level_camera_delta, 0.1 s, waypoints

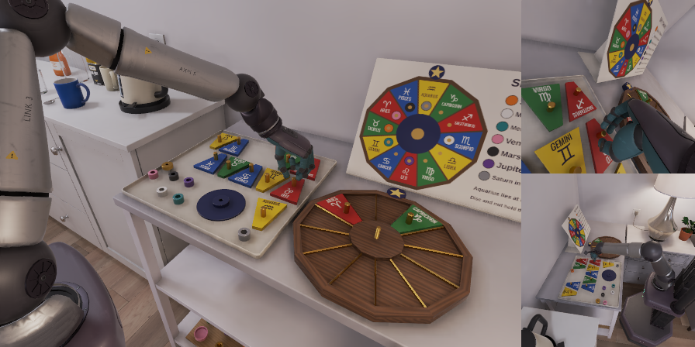R 69 411 624, -1 100 0, 100 1 -3, 14, tips 16 31 124, 24 61 126, 7 60 126, -10 40 66, -21 39 59. Base. Camera 462, -1 55 84, 100 3 0

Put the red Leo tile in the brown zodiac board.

R500519500499499499486t499505500i500492500m500492500r500501499l501500500 B500500500
